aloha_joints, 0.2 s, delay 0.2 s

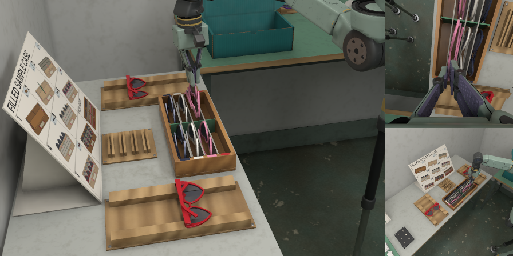R joints 59 104 -78 106 -70 97 -62, 685 -20 120, -4 5 -100, 93 38 -1, 4. Torso joints 618. Base. Camera 583 1171 693, 8 -85 -52, -100 -7 -3
[1.025, 1.810, -1.363, 1.842, -1.222, 1.687, -1.090, 0.03, 0.618, 0.000, 0.000, 0.000]

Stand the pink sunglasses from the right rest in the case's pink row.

[1.028, 1.767, -1.415, 1.870, -1.276, 1.641, -1.084, 0.00, 0.618, 0.000, 0.000, 0.000]
